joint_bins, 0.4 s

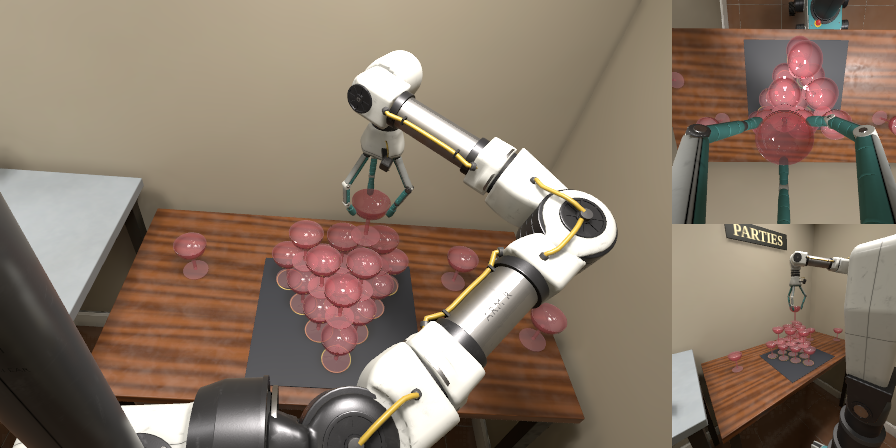R joints 116 57 -98 104 105 -99 -8, 561 -320 1106, 0 0 -100, 57 82 0, 74, tips 0 -43 199, 38 22 199, -38 21 199. Torso joints 357. Base. Camera -130 -147 1733, 71 -10 -70, -7 -99 7

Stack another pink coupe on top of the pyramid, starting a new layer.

122 131 126 134 122 134 131 87 128 128 128 128 128 128 128 128 128 128 128 128 128
